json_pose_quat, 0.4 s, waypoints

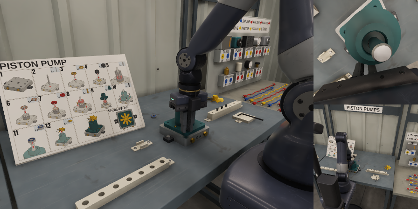R 359 51 54, 0 0 -100, -31 -95 0, 14. Base. Camera -19 519 352, 70 -62 -34, -66 -75 1
{"arm": {"position": [0.359, 0.051, 0.054], "rotation": [0.001, -0.988, 0.156, 0.002], "gripper": 0.014}, "base": [0.000, 0.000, 0.000]}

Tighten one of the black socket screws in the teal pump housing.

{"arm": {"position": [0.360, 0.053, 0.054], "rotation": [0.001, -0.952, 0.305, 0.003], "gripper": 0.000}}
